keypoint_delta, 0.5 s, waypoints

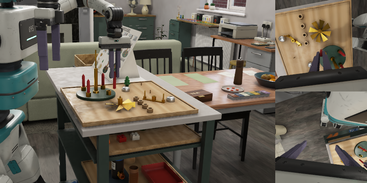R -268 234 1069, 0 100 0, 4 0 100, 128. L -90 371 1455, 1 100 0, -93 1 -36, 12. Camera 1357, 1 29 96, 100 -3 0

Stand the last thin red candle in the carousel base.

R500500500500499500500500500 L474505524509501507487501498
